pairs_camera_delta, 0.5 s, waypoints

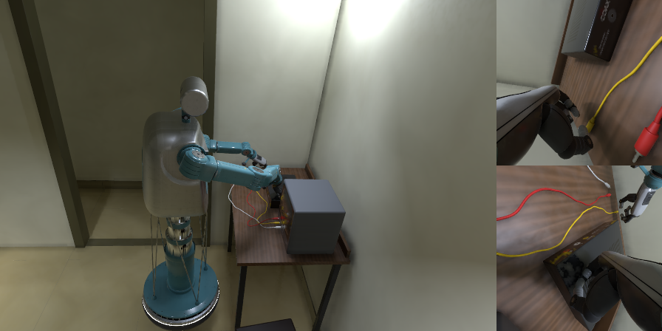R 195 192 1827, 45 87 20, -12 -16 98, 0, tips 17 39 106, 20 48 107, 7 45 63. L 79 19 2169, -4 52 85, -99 -10 2, 10, tips 18 -29 107, 18 -65 107, 6 -43 74. Base. Camera 1149, 8 -85 -51

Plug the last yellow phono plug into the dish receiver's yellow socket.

R: position x=-1 y=+11 z=+2 rotation rx=-1.1 ry=+0.0 rz=+0.0 grip=+1 thumb thumb_x=+2 thumb_y=+16 thumb_z=-9 index index_x=+2 index_y=-11 index_z=-8 middle middle_x=+0 middle_y=+0 middle_z=+0 | L: position x=-1 y=+20 z=+19 rotation rx=+0.5 ry=-0.9 rz=-0.2 grip=-3 thumb thumb_x=+0 thumb_y=-2 thumb_z=+0 index index_x=+0 index_y=+2 index_z=-1 middle middle_x=+0 middle_y=+0 middle_z=-1 | base forward=+0 left=+0 turn_left=+0.0
